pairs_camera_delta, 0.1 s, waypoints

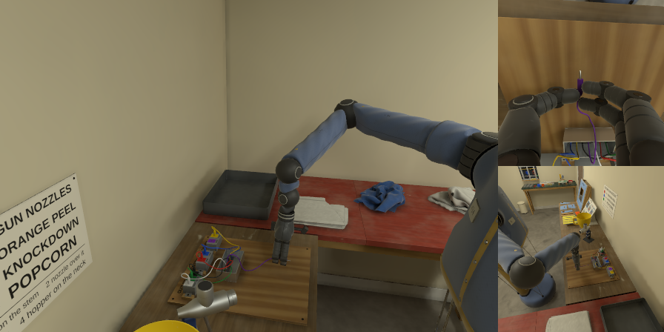R 119 356 1286, -8 94 33, -23 31 -92, 0, tips 0 -14 159, 15 10 160, -15 7 160. Base. Camera 842, 1 -93 -36

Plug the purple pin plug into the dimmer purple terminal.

position x=-37 y=-35 z=-5 rotation rx=-2.5 ry=-11.8 rz=+3.4 grip=+1 thumb thumb_x=+0 thumb_y=+2 thumb_z=-1 index index_x=+0 index_y=-2 index_z=-1 middle middle_x=+0 middle_y=-1 middle_z=+0 | base forward=+0 left=+0 turn_left=+0.0
